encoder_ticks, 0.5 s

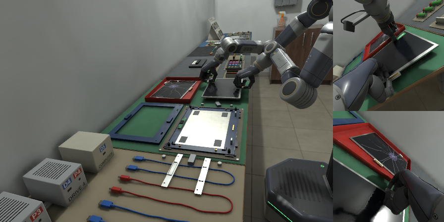R joints 17 47 -57 74 15 -72 40, 612 -80 20, 0 0 -100, 100 0 0, 1, tips 17 34 106, 18 57 108, 7 43 74, -10 40 65, -22 39 59. L joints 28 34 -92 110 -6 -91 69, 419 15 20, 10 0 -99, -99 0 -10, 0, tips 18 -35 106, 19 -56 108, 7 -44 72, -10 -41 65, -22 -39 58. Torso joints 551. Base. Camera 389 1152 444, 34 -84 -42, -94 -33 -10
2240,2581,1394,2893,2223,1228,2507,1,17,34,106,18,57,108,7,43,74,-10,40,65,-22,39,59,2370,2437,1001,3299,1985,1010,2828,0,18,-35,106,19,-56,108,7,-44,72,-10,-41,65,-22,-39,58,551,0,0,2048

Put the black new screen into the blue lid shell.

2239,2586,1398,2900,2226,1216,2506,0,22,67,80,26,27,80,7,44,68,-10,40,59,-21,40,54,2360,2442,1014,3307,1991,997,2823,0,23,-67,80,26,-27,81,7,-44,67,-10,-40,59,-21,-40,55,551,0,0,2048
